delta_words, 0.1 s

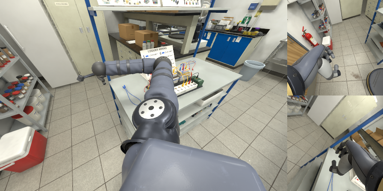R -286 375 571, -3 95 32, -53 -29 80, 15, tips 18 26 106, 18 68 108, 6 44 74, -10 40 66, -22 39 60. L -507 326 -266, 24 94 25, 72 1 -70, 14, tips 17 -27 107, 17 -68 108, 6 -43 74, -10 -41 66, -21 -39 60. Base. Head -76 42. Camera 570, 0 67 74, 100 0 0

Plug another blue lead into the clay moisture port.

R right 13 down 8 away 19 tipnear 6 cw 8 open 1t500500500i500500500m500500500r500500500l500500499 L right 0 open 1t500500500m500500500l501500500 B500500500 E501500
